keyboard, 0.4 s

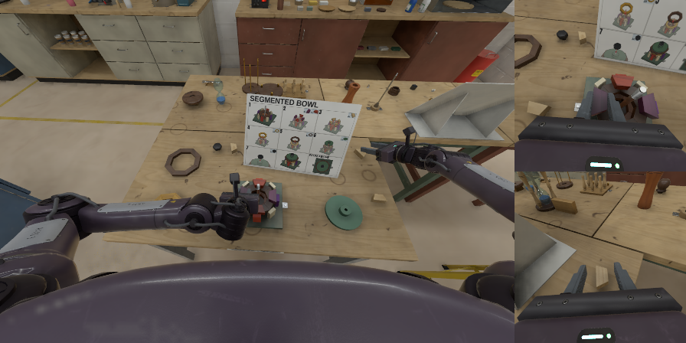R 496 575 515, -36 56 74, 90 0 44, 51. L -48 538 274, 5 70 72, 100 0 -6, 26. Base. Head 0 56. Camera 642, 0 83 56, 100 0 0

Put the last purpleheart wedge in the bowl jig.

R> a2 f8 w4 L> f3 w2 x25
